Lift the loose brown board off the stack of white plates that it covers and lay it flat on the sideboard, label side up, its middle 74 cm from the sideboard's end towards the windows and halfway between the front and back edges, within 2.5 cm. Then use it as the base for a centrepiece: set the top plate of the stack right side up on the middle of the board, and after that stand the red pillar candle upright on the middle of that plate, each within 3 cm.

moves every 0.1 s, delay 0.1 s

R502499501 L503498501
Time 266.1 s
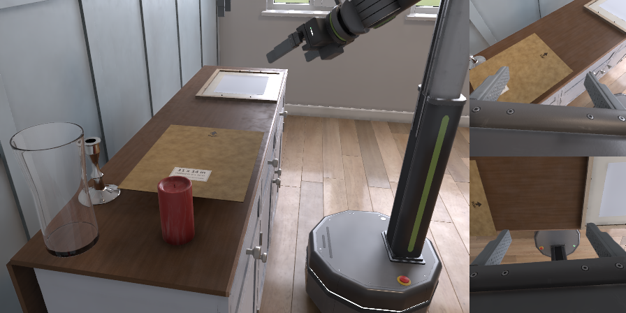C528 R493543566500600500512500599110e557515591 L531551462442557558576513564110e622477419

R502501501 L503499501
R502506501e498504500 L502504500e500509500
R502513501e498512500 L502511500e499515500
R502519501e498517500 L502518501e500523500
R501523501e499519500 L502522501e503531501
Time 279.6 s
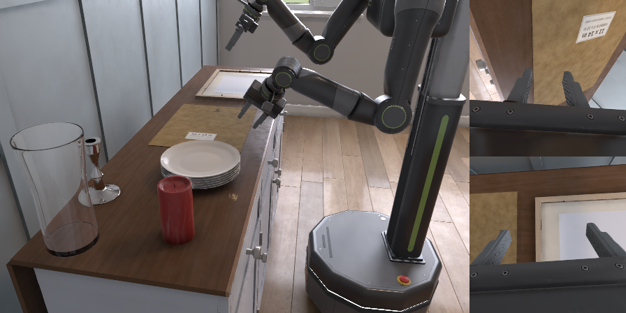C528 R496579618446584501510506599110e580581618 L511611520454581537417446516044e603593485

L498480454494498500500
L496486450495498500487
L496490449495498501483
L496493450494497501500
L496495450494497500500
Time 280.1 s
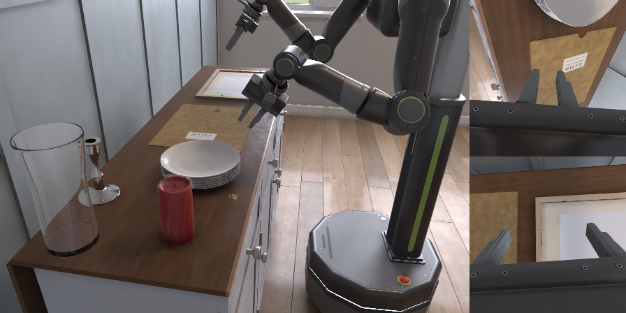C528 R496579618446584501510506599110e580581618 L509604496453584527417447518024e601582461

L495498449494498500500
L495501449494498501500
L496505453494498501500
L496509458494498500500
L498510469495498500500
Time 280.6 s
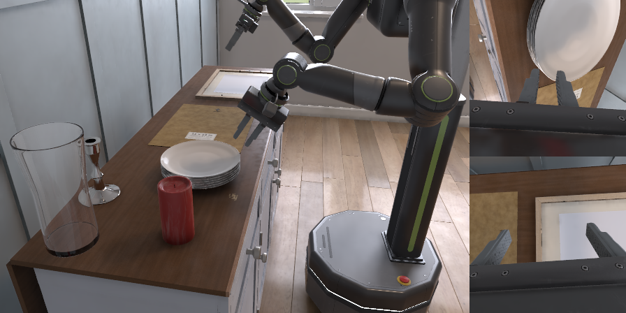C528 R496579618446584501510506599110e580581618 L505606466452586515416450520024e603566441

L499509481
L500504491498499501500
hold
L501499501500500500500
hold
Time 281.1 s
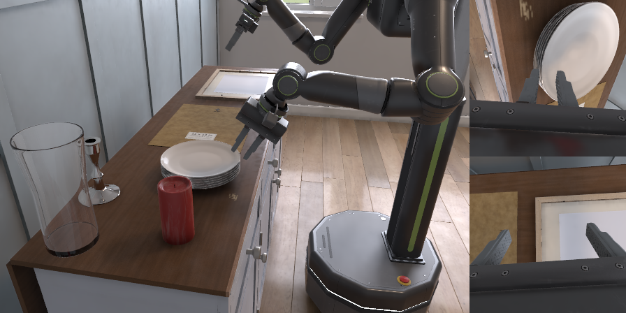C528 R496579618446584501510506599110e580581619 L505609460451587512416450521024e604565440

hold
L499506501
L498513501499500499500
L497514500499500498500
L498513500
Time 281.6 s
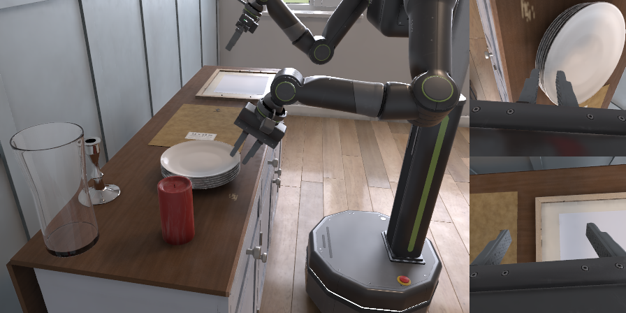C528 R496579618446584501510506599110e580581619 L504614460453587512415451521024e603568443

L499511501500500499500
L500508501
L503503500500500504500
L508501499502500508500
L511500498503500510500
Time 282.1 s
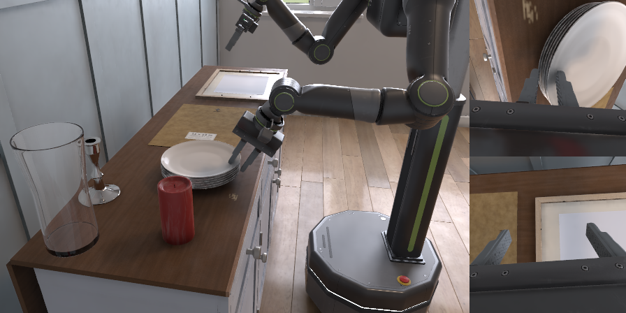C528 R496579618446584501510506599110e580581618 L504618460448585513418447520024e606570444

L512499497503500512500
L512498498502500512500
L512497498502500512500
L511496498503500512500
L512497498503500512500
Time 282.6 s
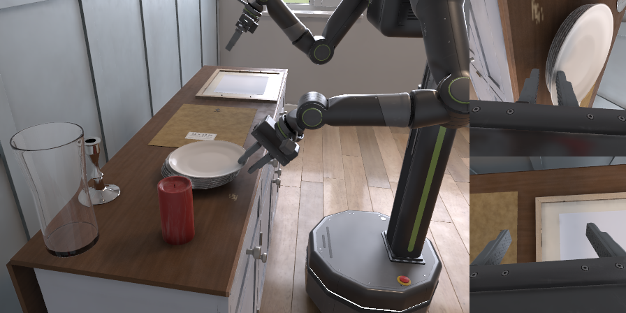C528 R496579618446584501510506599110e580581618 L509617459432571517431430518024e617568441

L511497498503500511500
L510497498502500509500
L507498499501499505500
L503499500
L502500500500500500500
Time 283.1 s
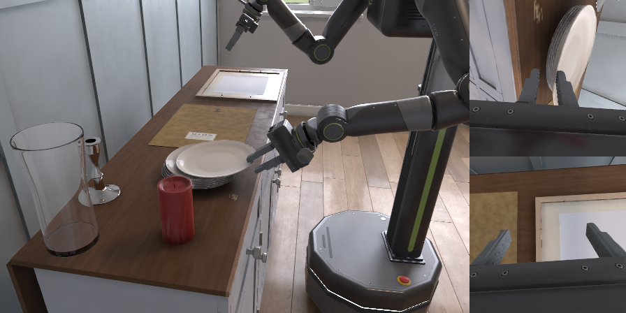C528 R496579618446584501510506599110e580581619 L513616458421559519443419514024e627566440

hold
hold
L502500501500500500476
hold
hold
hold
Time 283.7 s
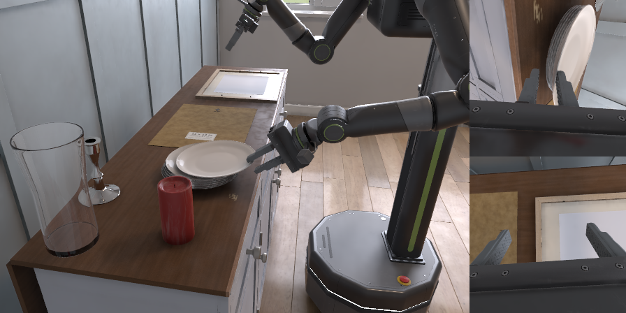C528 R496579618446584501510506599110e580581618 L512616458421558519444418514022e627566440

L502500500
hold
hold
hold
L503501500
L503495500
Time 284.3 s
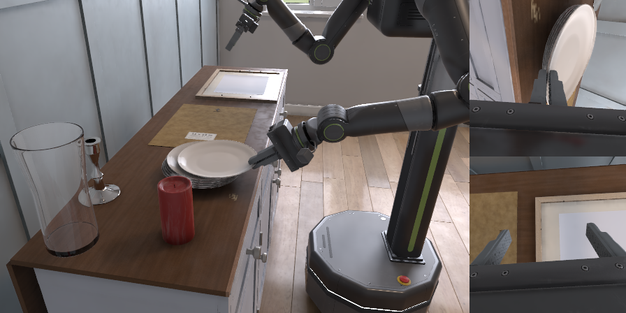C528 R496579618446584501511506599110e580581618 L512615458420557519444418514003e627566440

L503488500500500500500
L502479501500500502500
L501472502501500503500
L500473502501501504500
L501480502
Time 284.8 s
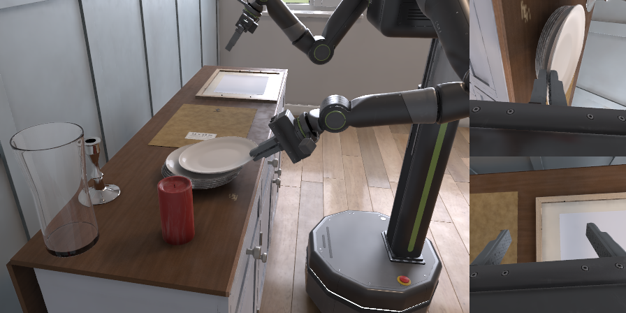C528 R496579617446584501510506599110e580581619 L513606458420557519445418513003e628558434

L501488502
hold
L501497502501500502500
hold
L501498501500500502500
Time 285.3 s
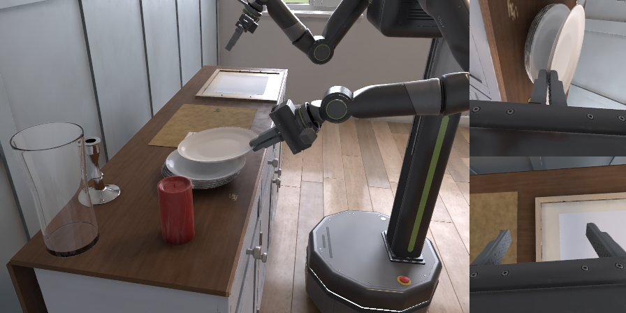C528 R496579618446584501511506599110e580581619 L513603458419555520446417513003e627555433

hold
L501497503
L499497511501501502500
L497497522501503502500
L494498536500506502500
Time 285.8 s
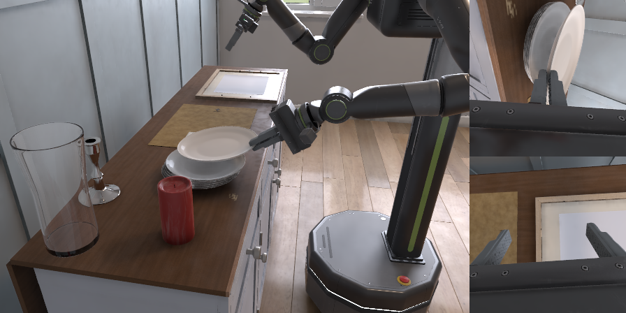C528 R496579618446584501510506599110e580581619 L512603461419554521447416513003e627559435

L492498546500508503500
L491497551501508503500
L491496554501508503500
L491497554501509503500
L491497554502509502500
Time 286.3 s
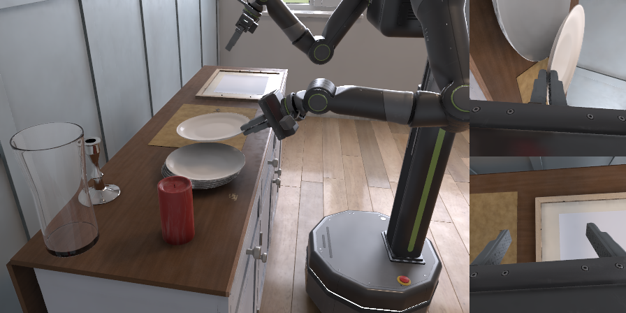C528 R496579618446584501511506599110e580581619 L506603487422553533452415521003e620578453

L490497553502508502500
L490499553501508503500
L491504552501508503500
L492510550501507502500
L493519546501506502500
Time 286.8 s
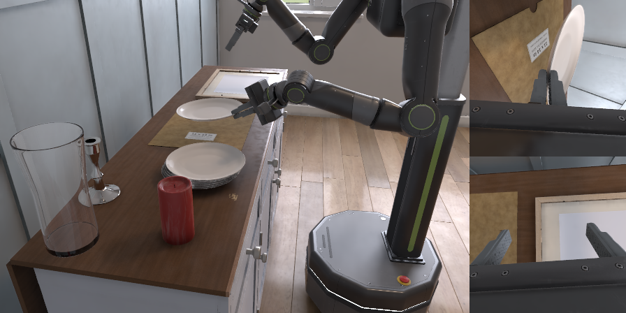C528 R496579618446584501511506599110e580581618 L501604513426551545457414527003e612590473

L493527540501504502500
L495530529
L498528518501501501500
L500521508
L501513502500500500511
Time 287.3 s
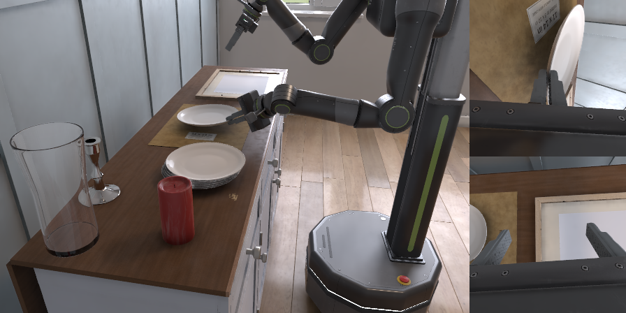C528 R496579618446584501510506599110e580581618 L497618532429550550460413530003e609595495

L502505500
hold
hold
hold
hold
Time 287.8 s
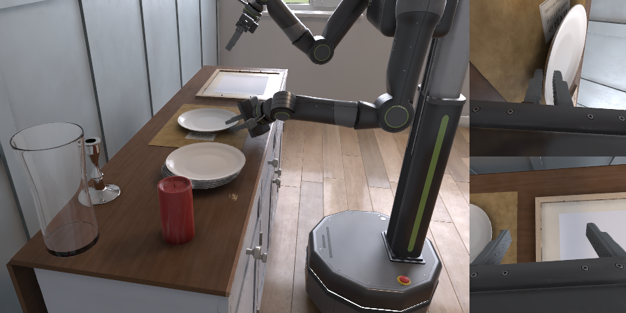C528 R496579618446584501510506599110e580581618 L497622533429550550460413530014e609596496

hold
L506499496
L511498492
L514496490
L514492487499500500500
L510483480494499499500
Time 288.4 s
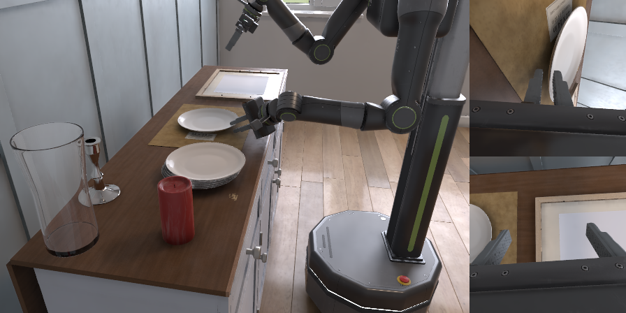C528 R496579618446584501510506599110e580581618 L501621529429550550460413530014e612595493

L504474472490498499508
L500471464488498499500
L498472459487498499522
L496475455487498499500
L494479453487498498539
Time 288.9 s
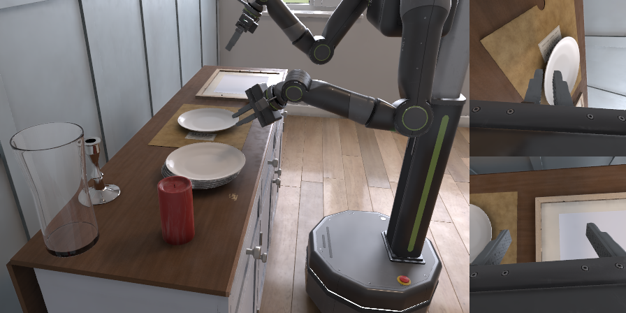C528 R496579618446584501510506599110e580581618 L502608510429561536457422545018e612592478

L493482452487499498500
L492483452486499498531
L492484452486499497500
L491485451487499497520
L491487450487499497500
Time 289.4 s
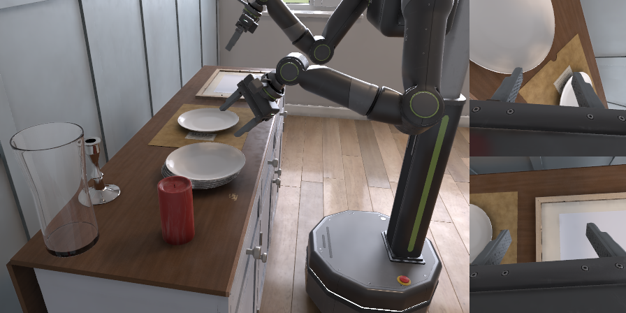C528 R496579618446584501510506599110e580581618 L497598480432572516451440563085e603574450

L491487450487499497515
L491489451487499496500
L491490451487499496500
L490490450487499496500
L490490450487499495500
